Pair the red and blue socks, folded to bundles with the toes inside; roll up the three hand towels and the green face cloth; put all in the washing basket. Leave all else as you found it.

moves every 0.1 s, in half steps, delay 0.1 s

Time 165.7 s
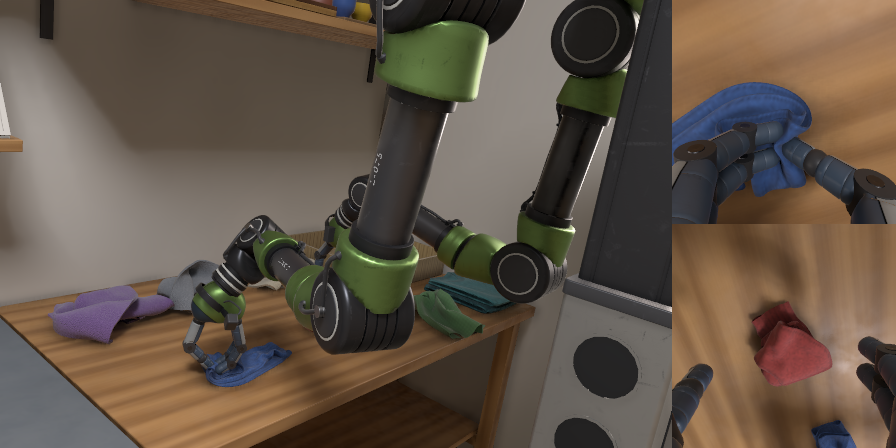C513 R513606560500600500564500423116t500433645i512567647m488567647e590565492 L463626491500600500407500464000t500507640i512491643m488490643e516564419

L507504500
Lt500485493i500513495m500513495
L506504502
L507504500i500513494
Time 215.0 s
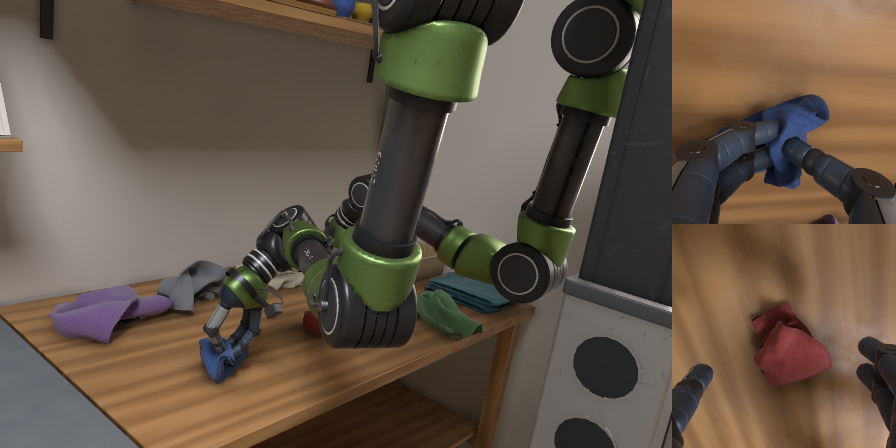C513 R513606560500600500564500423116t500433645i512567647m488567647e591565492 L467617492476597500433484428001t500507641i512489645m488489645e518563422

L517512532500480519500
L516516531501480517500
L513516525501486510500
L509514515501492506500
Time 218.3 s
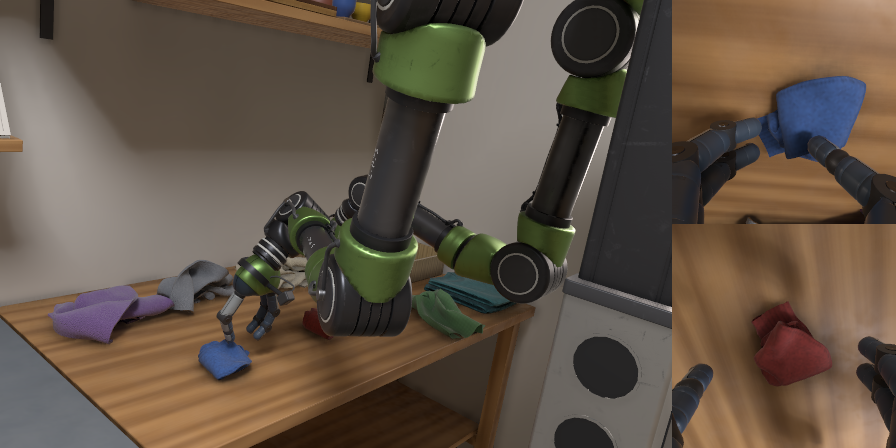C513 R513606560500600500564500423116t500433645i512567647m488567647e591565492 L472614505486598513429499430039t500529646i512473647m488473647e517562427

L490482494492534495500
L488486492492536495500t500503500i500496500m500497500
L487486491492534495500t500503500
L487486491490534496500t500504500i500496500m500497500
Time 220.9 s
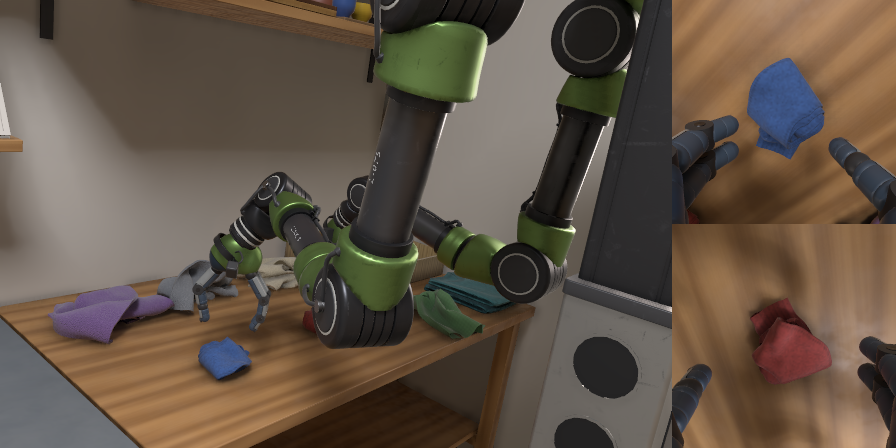C513 R512607559500600500565500424119t500432645i512568647m488568647e591565492 L466607501500600500400500504074t500546646i512455647m488455647e516563421

R498502492 L500500496500522500500t500506500i500494500m500494500
R498502492500498500500i500501500m500501500 L500500496500522500500t500504500i500496500m500496500
L502500497500522500500t500506500i500494500m500494500
R497502493500498500500t500499500 L502500497500522500500
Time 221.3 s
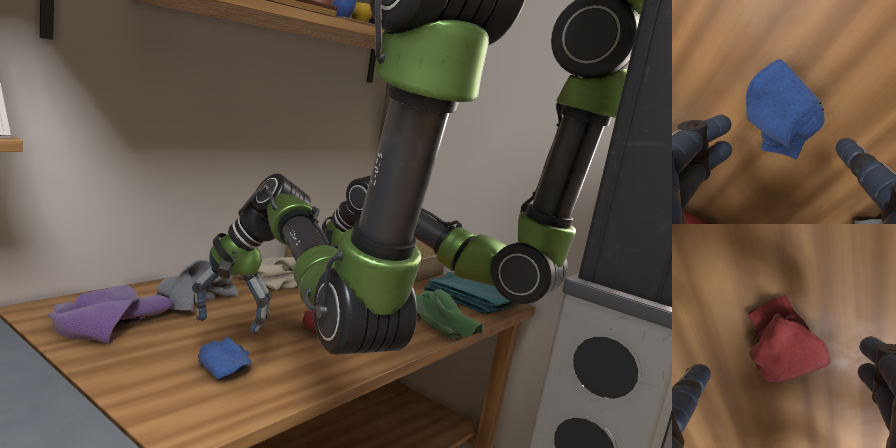C513 R512607558500600500566500425120t500431645i512568647m488568647e591565491 L466607501500600500402500518085t500552646i512449647m488450647e517564419

R497502493 L501500498500524500500t500506500i500494500m500494500
R497504493 L499502497500524500500
R499504494500498500500 L501504498502524501500t500505500i500495500m500495500
R499506494 L502508497502524501500t500504500i500495500m500495500
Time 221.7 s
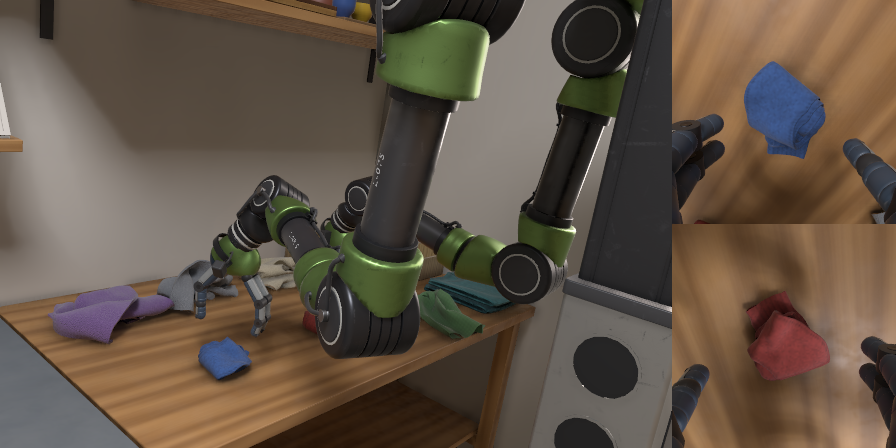C513 R511608557500600500566500425122t500430645i512569647m488569647e591565491 L466607500500600500405500531097t500558646i512444647m488444647e518564417

R498508496 L502510497500524500500t500505500i500495500m500495500
R498510496 L502510497500526500500t500504500i500495500m500495500
R498510496 L501510498500526500500t500505500i500495500m500495500
R497510493500498500500 L501512498500526500500t500505500i500495500m500495500
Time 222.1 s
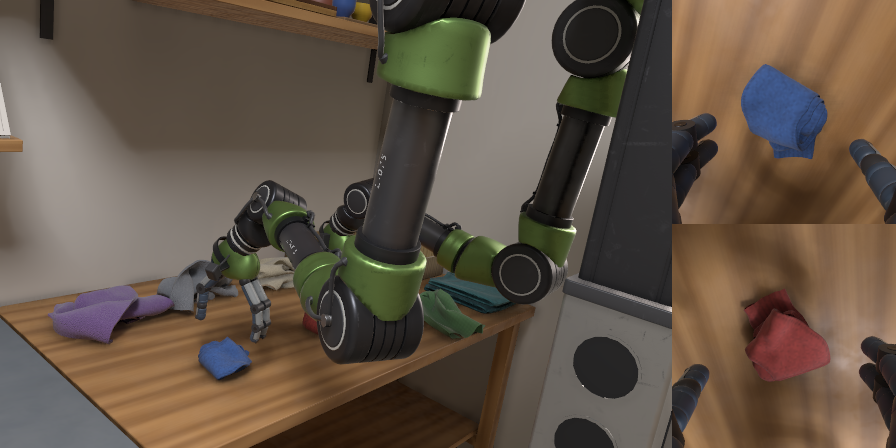C513 R511609556500600500567500426122t500430645i512569647m488569647e591565491 L466609500500600500411500545108t500563646i512438647m488438647e518564415

R497510493 L501512498500524500500t500505500i500496500m500496500
R499510494 L501512498502524501500t500504500i500496500m500496500
R498512496 L501514498503524499500t500504500i500496500m500496500
R498516496 L502518497501524498500
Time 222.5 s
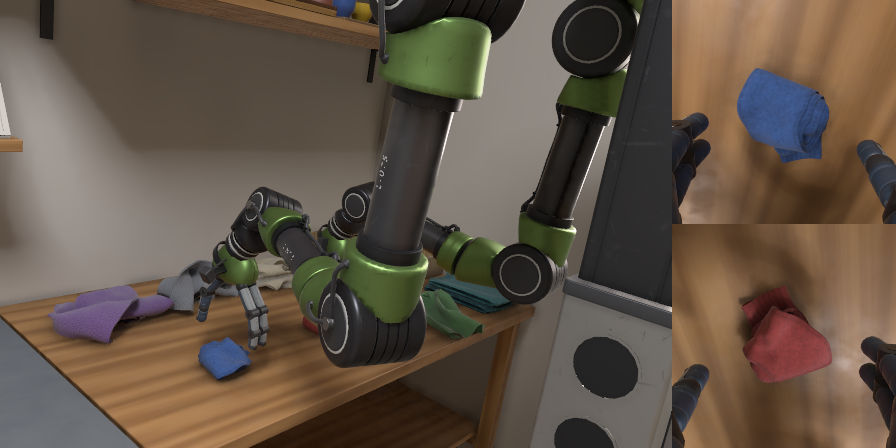C513 R510611556500600500568500426122t500430645i512569647m488569647e591565491 L466611500500600500419500558120t500569646i512432647m488432647e519565413

R499526497 L501526498500518500500
R499534497 L501536498
R502544497 L501544498
R501548498 L501548498
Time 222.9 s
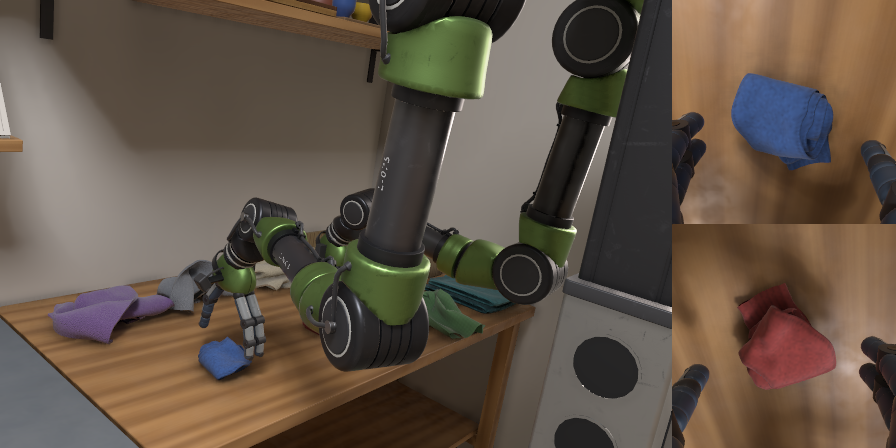C513 R510616555500600500568500426122t500430645i512569647m488569647e591565491 L466616500500600500426500567126t500572646i512429647m488429647e519565412

R501550498 L501550498
R501548498 L501548498
R501532498 L501534498
R501516498
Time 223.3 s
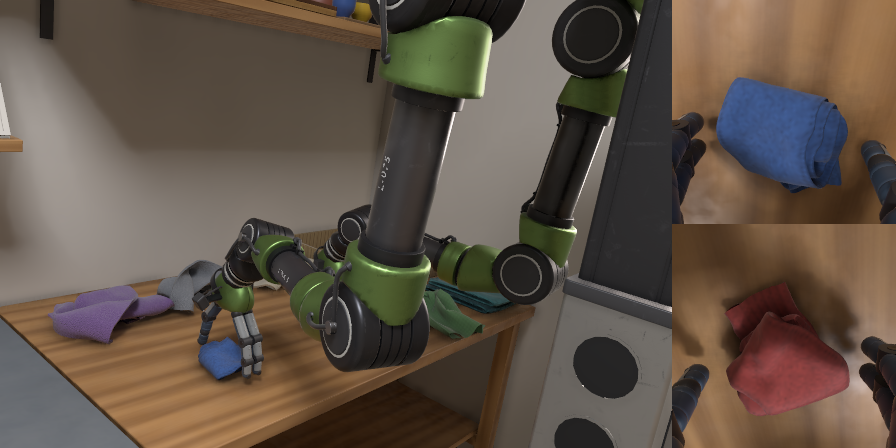C513 R510624555500600500568500426122t500430645i512569647m488569647e591565491 L466624500500600500426500567126t500572646i512429647m488429647e519565412

hold
hold
hold
Rt500502501i500499501m500499501 Lt500498500i500501500m500501500
Rt500508502i500494501m500494501 Lt500491503i500507502m500507502
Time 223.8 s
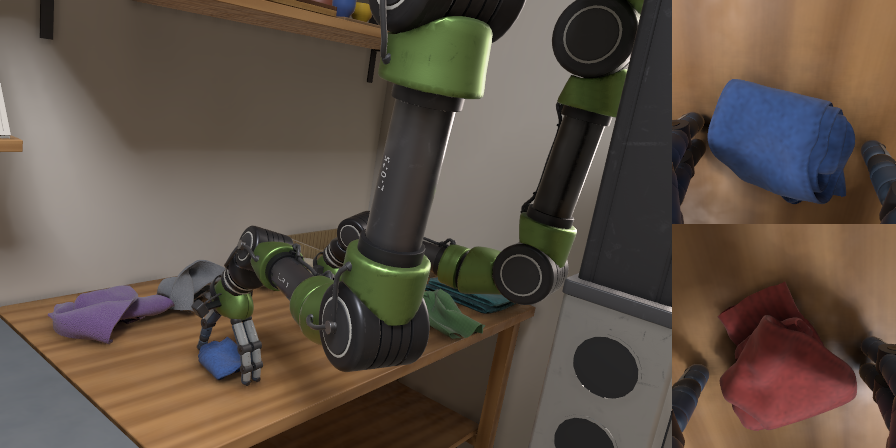C513 R510626555500600500568500426122t500430645i512569647m488569647e591565491 L466627500500600500426500567126t500572646i512429647m488429647e519565412

Rt500503501i500498501m500498501 Lt500497501i500502501m500502501
Rt500508502i500494501m500494501 Lt500491502i500507502m500507502
Rt500498499i500501499m500501499 Lt500501500i500499500m500499500
Rt500503500i500498500m500498500 Lt500494501i500505501m500505501
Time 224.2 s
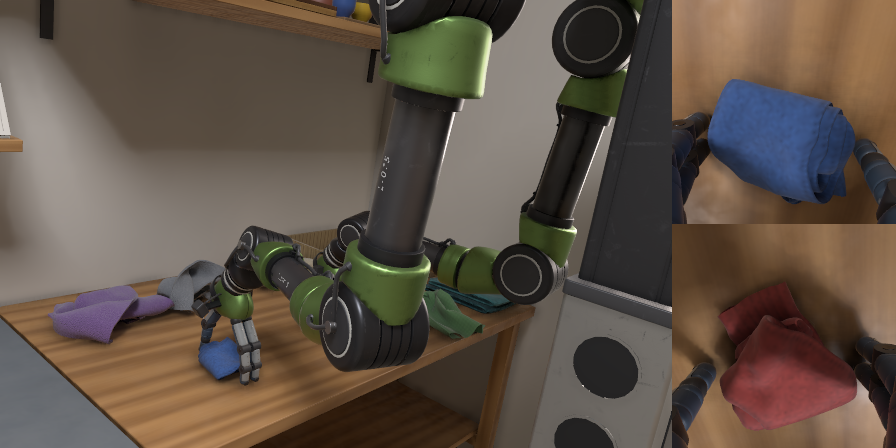C513 R510626555500600500568500426113t500435647i512565648m488565648e591565491 L466627500500600500426500567116t500566647i512433648m488433648e519565412

Rt500508501i500494501m500494501 Lt500493501i500506501m500506501
Rt500497499i500502499m500502499 Lt500490501i500508501m500508501
Rt500497499i500502499m500502499 Lt500484502i500513502m500513502
Rt500501500i500499500m500499500 Lt500484501i500513501m500513501
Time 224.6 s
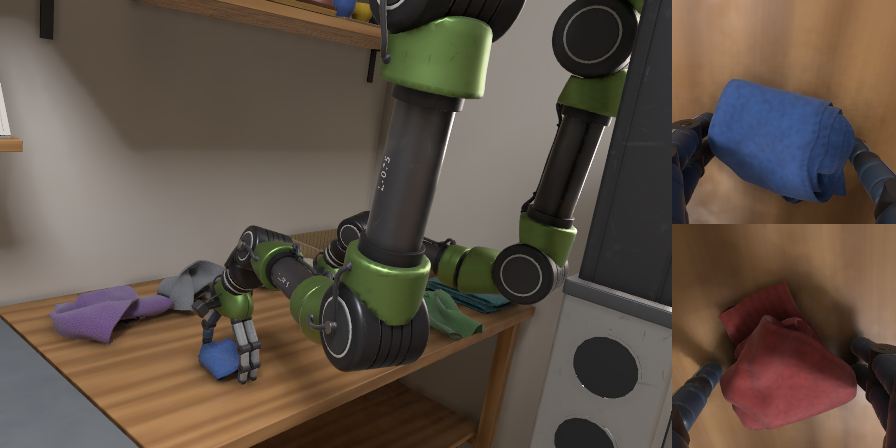C513 R510626555500600500568500426108t500438647i512563648m488563648e591565491 L466626500500600500426500567100t500557649i512440649m488440649e519565412

Rt500499499i500501499m500501499 Lt500482499i500515500m500515500
Rt500508501i500494501m500493501 Lt500492498i500508499m500508499
Rt500518502i500486502m500486502 Lt500498498
Rt500500499i500499500m500499500 Lt500502498i500503498m500503498
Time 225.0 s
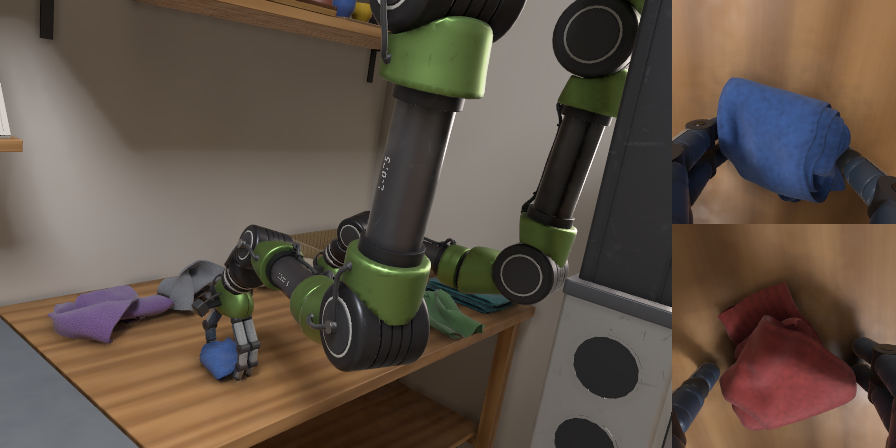C513 R510626555500600500568500426103t500440647i512561648m488560648e591565491 L467626500500600500426500567071t500541648i512453649m488452649e519565412

Rt500506500i500494500m500495500 Lt500507498i500499498m500499498
Rt500489497i500506498m500507498 Lt500507498i500498498
Rt500497499i500503499m500503499 Lt500507499i500496499m500496499
Rt500503500i500499500m500499500 Lt500508500i500493500m500493500
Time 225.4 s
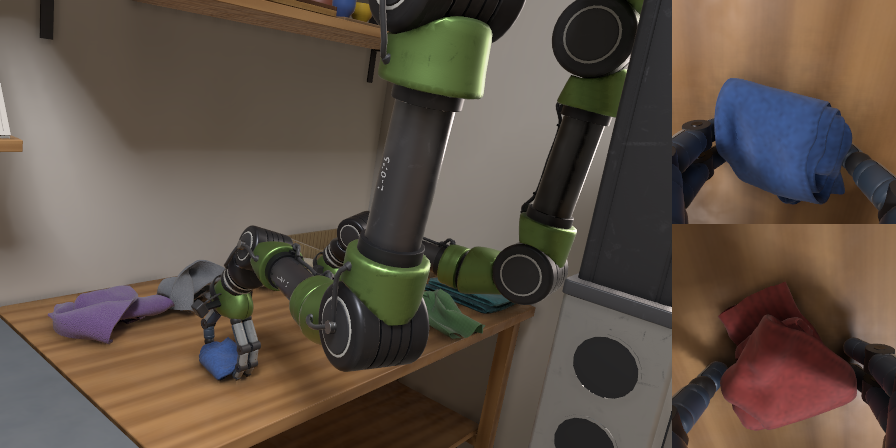C513 R510626555500600500568500426097t500443646i512557648m488557648e591565491 L466627500500600500426500567079t500548646i512452647m488452647e519565412

Rt500499499i500500499m500500499 Lt500511500i500490500m500490500
Lt500511500i500490500m500490500
Rt500496499 Li500493499m500493499
hold
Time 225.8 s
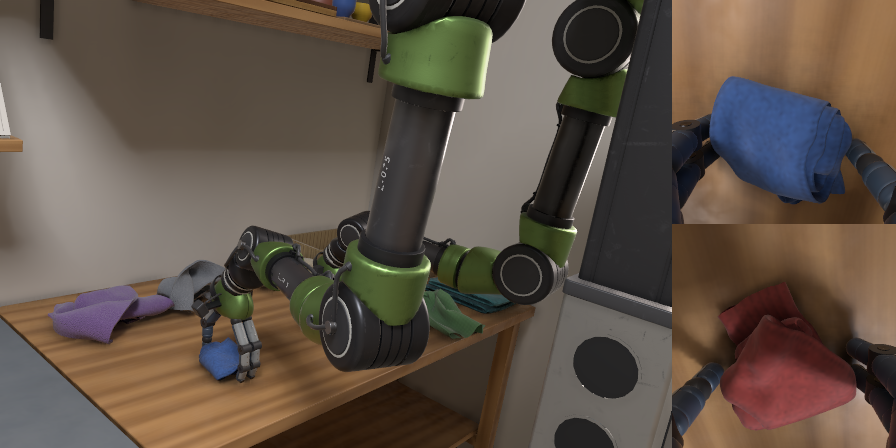C513 R510626555500600500568500426099t500441645i512557647m488558647e591565491 L466627500500600500426500567100t500559646i512442647m488442647e519565412

Rt500503500i500498500m500498500 Lt500498500i500501500m500501500
Rt500507501i500495501m500495501 Lt500491501i500507501m500506501
Rt500503500i500498500m500498500 Lt500499500i500502500m500501500
Rt500499500 Lt500493501i500507501m500507501
Rt500501500i500499500m500499500 Lt500500499i500501499m500501499
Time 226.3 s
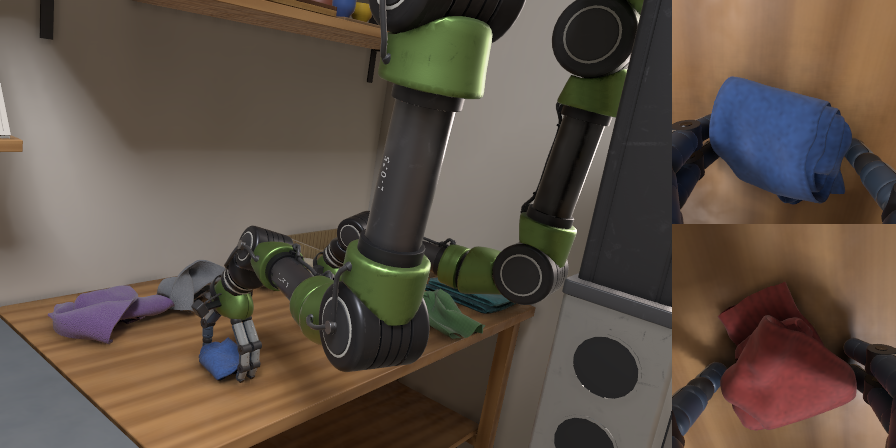C513 R510626555500600500568500426093t500445646i512555647m488556647e591565491 L466627500500600500426500567096t500556646i512444647m488443647e519565412

Rt500507500i500495500m500495500 Lt500497500i500502500m500502500
Rt500512501i500491501m500491501 Lt500490500i500508500m500507500
Rt500499500i500499500m500499500 Lt500502500i500499500m500499500
Rt500503500i500497500m500497500 Lt500504499
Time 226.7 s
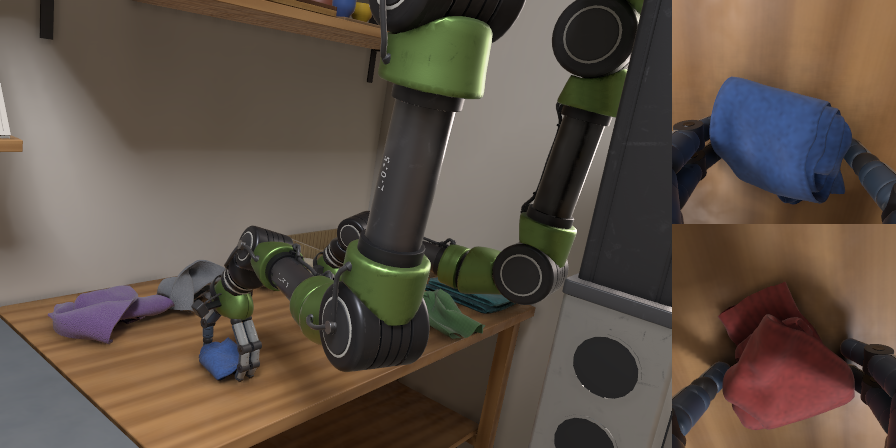C513 R510626555500600500568500426087t500448646i512553647m488553647e591565491 L466627500500600500426500567091t500554646i512446647m488446647e519565412

Rt500505500i500496500m500495500
Rt500505500i500496500m500496500
hold
Lt500498500i500501500
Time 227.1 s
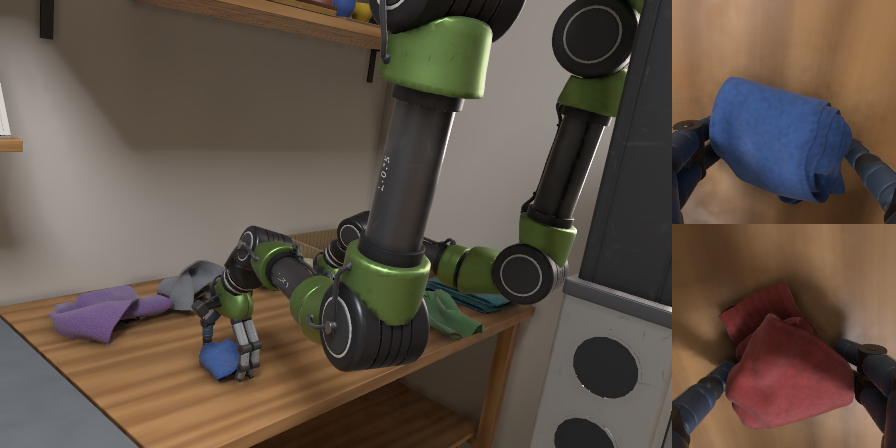C513 R510626555500600500568500426077t500454646i512548647m488548647e591565491 L466627500500600500426500567093t500556646i512446647m488445647e519565412

Rt500497500i500502500m500502500 Lt500492500i500505500m500505500
Rt500494500i500504500m500503500 Lt500498500i500501500m500501500
Rm500504500 Lt500492500i500506500m500506500
Rt500496499 Lt500502500i500499500m500500499
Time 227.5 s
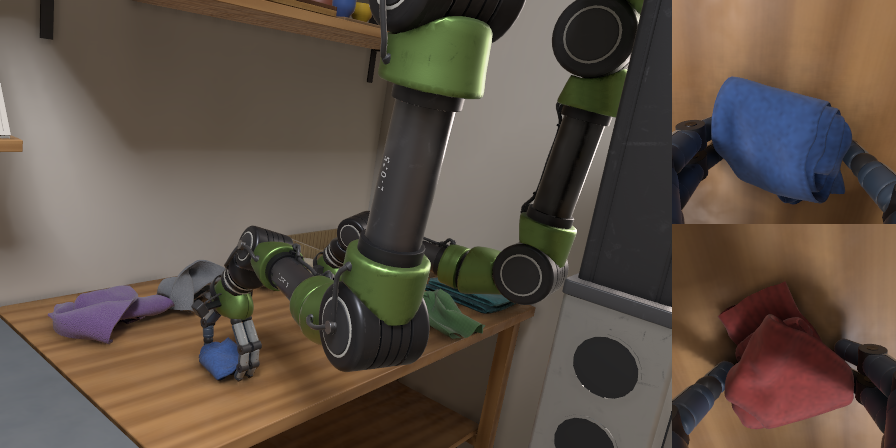C513 R510626555500600500568500426081t500451646i512549647m488549647e591565491 L466627500500600500426500567087t500552646i512448647m488447647e519565412

hold
Rt500502500i500498500m500498500 Lt500501500i500500499m500501500
Rt500510500i500493500m500492500 Li500501500
Rt500516499i500488499m500487499 Lt500499500
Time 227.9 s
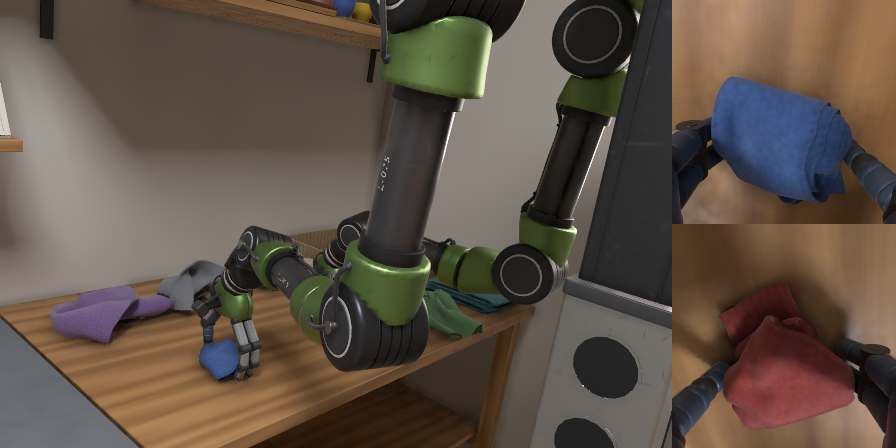C513 R510626555500600500568500426083t500450646i512549647m488550647e591565491 L466627500500600500426500567086t500552646i512449647m488449646e519565412

Rt500515499i500488499m500488499
Rt500511499i500489499m500489499 Lt500498500i500502500m500501500
Rt500503500i500494500m500494500 Lt500492500i500506500m500506500
Rt500498501i500498501m500498501 Lt500498500i500501500m500501500
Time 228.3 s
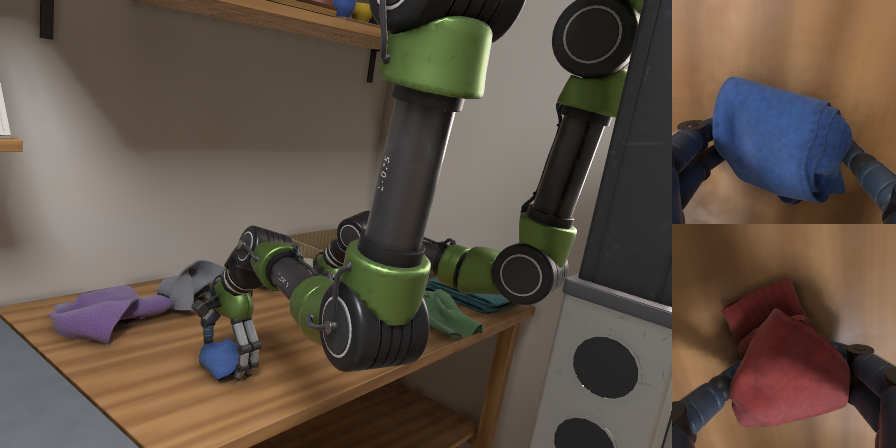C513 R510626555500600500568500426053t500466645i512536646m488536646e591565491 L466627500500600500426500567083t500550646i512450647m488450647e519565412

Rt500498501i500499501m500499501 Lt500491500i500506500m500507500
Ri500500501m500500501 Lt500485498i500512499m500513499
Rt500496500i500503500m500503500 Lt500484498i500513499m500514499
Rt500493500i500507500m500507500 Lt500488498i500511499m500511499
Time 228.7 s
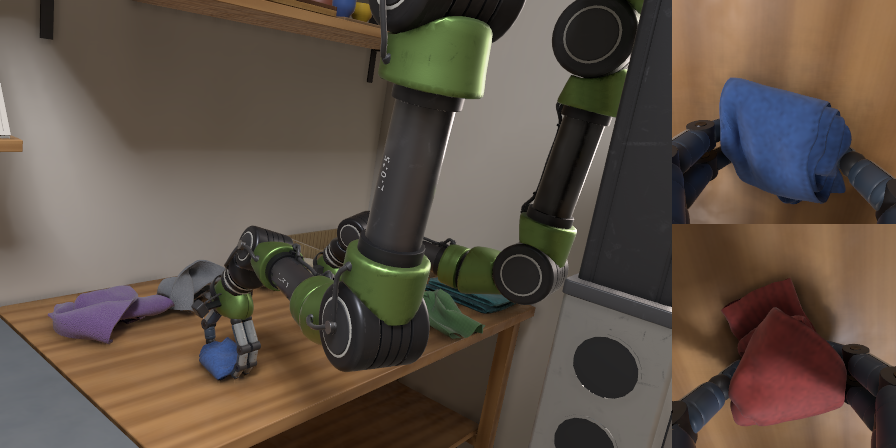C513 R510626555500600500568500426054t500464646i512535647m488535647e591565491 L466627500500600500426500567060t500537645i512460646m488461646e519565412

Rt500492500i500508500m500508500 Lt500493500i500508500m500508500
Rm500507500 Li500506500
Lt500499501
Lt500499501i500503500m500503500
